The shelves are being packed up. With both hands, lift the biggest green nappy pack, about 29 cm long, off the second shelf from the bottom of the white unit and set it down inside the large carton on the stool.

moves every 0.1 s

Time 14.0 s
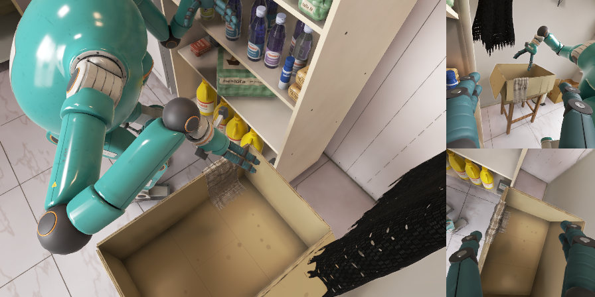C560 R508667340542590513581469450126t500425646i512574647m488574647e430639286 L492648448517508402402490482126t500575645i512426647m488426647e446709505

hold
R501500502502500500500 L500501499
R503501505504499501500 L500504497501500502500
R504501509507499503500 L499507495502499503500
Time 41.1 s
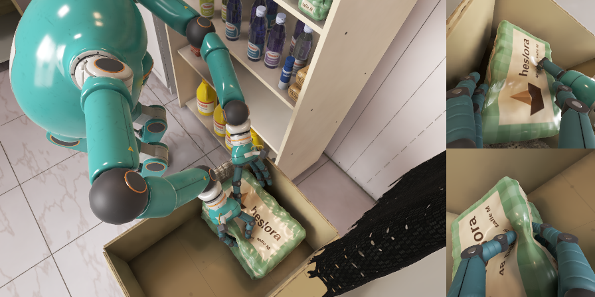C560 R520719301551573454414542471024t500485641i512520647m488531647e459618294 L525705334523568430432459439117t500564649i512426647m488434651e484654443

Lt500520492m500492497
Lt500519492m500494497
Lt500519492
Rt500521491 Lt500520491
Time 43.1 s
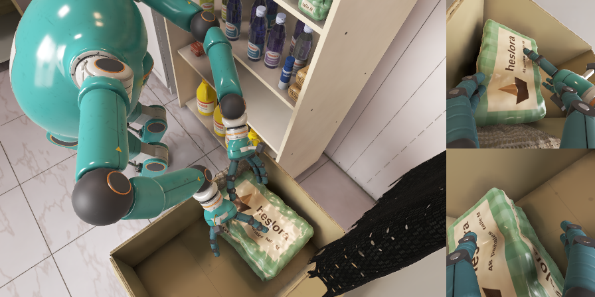C560 R515714298549572451413540471126t500418642i512574646m488575646e453615293 L521697334521564426431456443118t500568646i512433647m488432647e487652447

R480475485497498500500t500506503m500499501 L487472497495502499500
R479470483496498501500t500506503 L486470496494502500500
R483464482495500503500e454486503 L488470494495502499500
R487461483493501505500e462488505 L490471493496502498500
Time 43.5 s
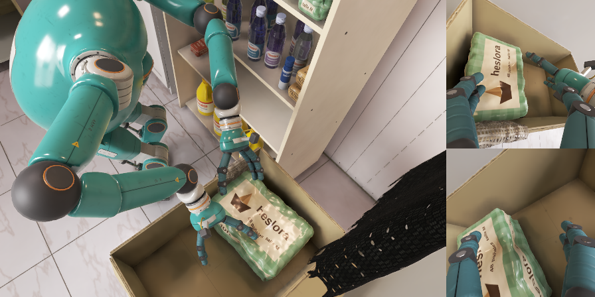C560 R507700290548570447412535467126t500425645i512574646m488574647e434609292 L516684331520558421428454448120t500569645i512432646m488432647e490648451

R494460485491502506500e476491505 L496476494498501498500
R500462489490502506500e487494503 L502482497500501498500
R503467493491502505500e496497502 L505487500500500498500
R504473496493502505500e501499500 L506491502500500498500
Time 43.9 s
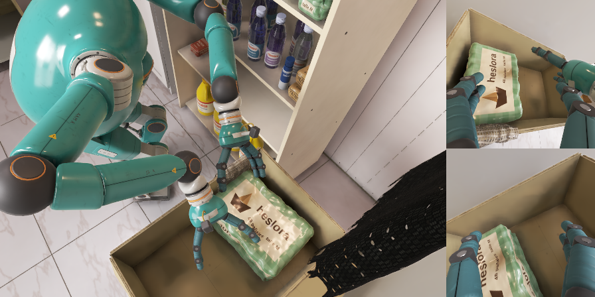C560 R507684286540566437409523466126t500425645i512574646m488574647e427606293 L517676330521557420427456449120t500569645i512432646m488432647e491644450

R503480499495502504500 L506494503500500498500
R502487500496501502500 L505496503
R500494500
hold
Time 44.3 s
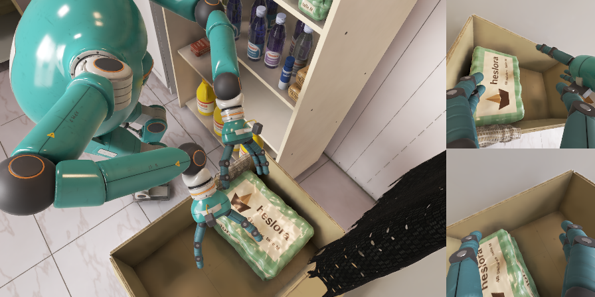C560 R507679285538565434408519466126t500425645i512574646m488574647e427605293 L518675331522556420426457449120t500569645i512432646m488432647e491642451

R500500500500501500500
L500500500
hold
hold
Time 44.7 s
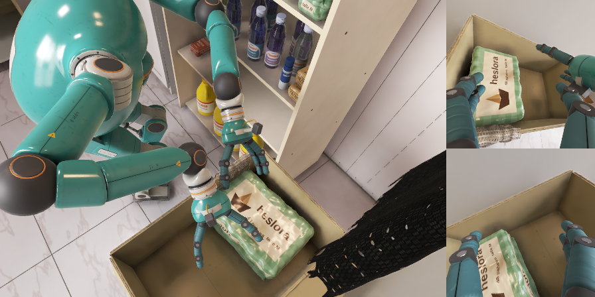C560 R507679285537565433408519467126t500425645i512574646m488574647e428605293 L518675331522556420426457449120t500569645i512432646m488432647e491642451

hold
hold
hold
hold
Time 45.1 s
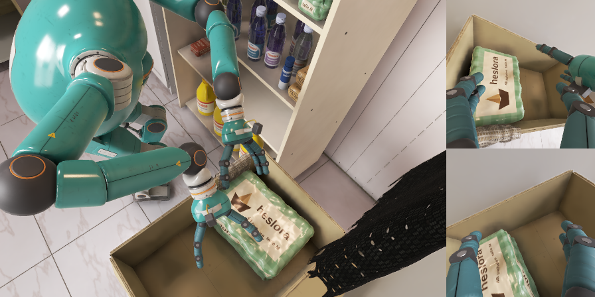C560 R507680285537565433408519467126t500425645i512574646m488574647e428605293 L518675331522556420426457449120t500569645i512432646m488432647e491642451

hold
hold
hold
hold
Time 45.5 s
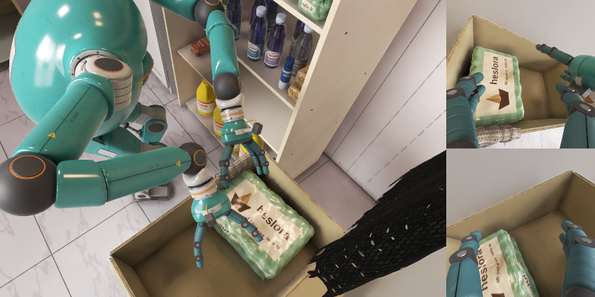C560 R507680285537565433408519467126t500425645i512574646m488574647e428605293 L518675331522556420426457449120t500569645i512432646m488432647e491642451

done
